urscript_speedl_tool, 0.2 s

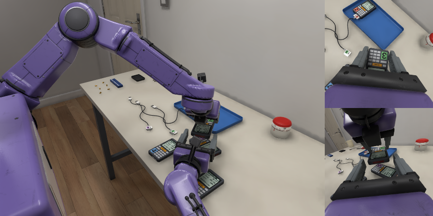R 98 435 560, 36 0 93, 93 0 -36, 80. L 131 417 646, 25 73 64, 93 0 -37, 59. Camera 1299, -2 50 86, 100 4 0

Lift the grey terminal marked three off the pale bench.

speedl(in_tool([0.000, 0.002, 0.019, 0.00, 0.00, 0.00]), a=5) # right
rq_move(39) # right
speedl(in_tool([-0.009, 0.001, -0.009, 0.00, 0.00, 0.00]), a=5) # left
rq_move(122) # left
